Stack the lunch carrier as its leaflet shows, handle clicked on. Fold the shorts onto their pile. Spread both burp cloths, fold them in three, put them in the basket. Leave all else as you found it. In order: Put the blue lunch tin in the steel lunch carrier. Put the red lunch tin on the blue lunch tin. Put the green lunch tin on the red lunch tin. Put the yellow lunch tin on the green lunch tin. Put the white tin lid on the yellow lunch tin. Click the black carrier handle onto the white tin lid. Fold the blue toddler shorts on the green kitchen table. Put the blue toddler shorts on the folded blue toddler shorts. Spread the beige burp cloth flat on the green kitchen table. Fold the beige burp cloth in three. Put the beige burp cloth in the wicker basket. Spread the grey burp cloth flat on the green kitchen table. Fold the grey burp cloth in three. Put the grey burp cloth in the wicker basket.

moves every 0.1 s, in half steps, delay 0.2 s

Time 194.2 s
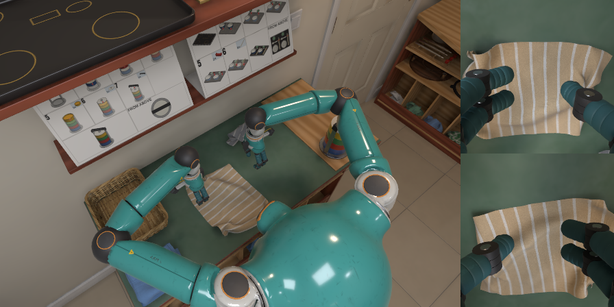C557 R515743400500600500559500419040t500471646i512528647m488528646e587686418 L463743363500600500441500581039t500529646i512472647m488472647e420688302

R513500501 L512500499 B503505500
R510500500 L509500502 B503504500
R508500500 L509500502 B502503500
R506500501 L506500501 B501503500
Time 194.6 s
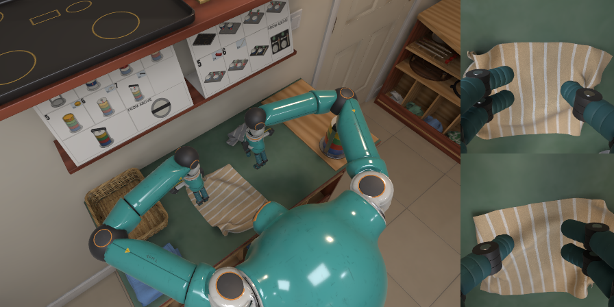C557 R515743400500600500559500419040t500471646i512528647m488528646e587686418 L463743363500600500441500581039t500529646i512472647m488472647e418688304

hold
L502500500
hold
hold
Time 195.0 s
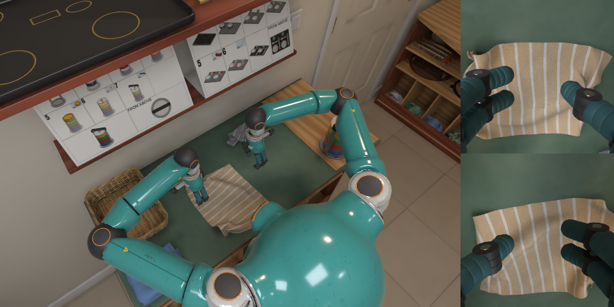C557 R515743400500600500559500419040t500471646i512528647m488528646e587686418 L463743363500600500441500581039t500529646i512472647m488472647e418688304

L500500500
R500500500
hold
hold
